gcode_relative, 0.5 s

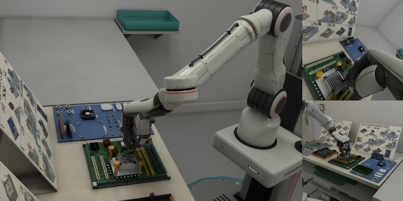R 608 -71 77, -1 0 -100, 9 -100 0, 3, tips 26 52 176, 34 78 179, 8 75 177, -14 61 79, -31 59 72. Base. Camera 1209 690 791, -56 -66 -49, -80 60 11

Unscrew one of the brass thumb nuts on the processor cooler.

G91 G1 X-1.6 Y-0.6 Z0.7 A-0.2 B0.0 C40.7 S0.0
M100 (thumb) -1.7 0.0 0.0
